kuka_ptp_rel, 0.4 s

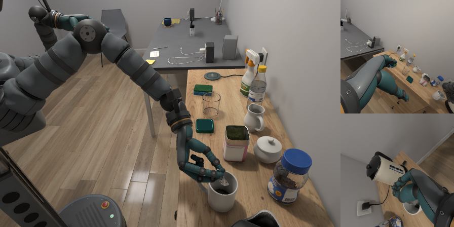R joints 123 7 143 89 -54 41 47, 382 -584 189, 34 -89 -30, -88 -19 -44, 0, tips 16 40 123, 23 50 125, 7 52 125, -10 43 56, -22 42 51. L joints 60 35 -8 133 69 -94 94, 401 63 382, 16 -86 -49, -99 -15 -6, 96, tips 15 12 123, 21 -106 124, 4 -106 125, -13 -107 122, -28 -104 102. Torso joints 682. Camera 137 -755 590, 47 64 -61, 77 -63 -7

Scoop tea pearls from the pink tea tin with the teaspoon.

R: PTP_REL {A1 12.14, A2 0.38, A3 -6.82, A4 10.37, A5 -5.35, A6 -23.80, A7 2.96}
L: PTP_REL {A1 -0.04, A2 -0.05, A3 -0.11, A4 -0.25, A5 -0.11, A6 0.11, A7 -0.19}
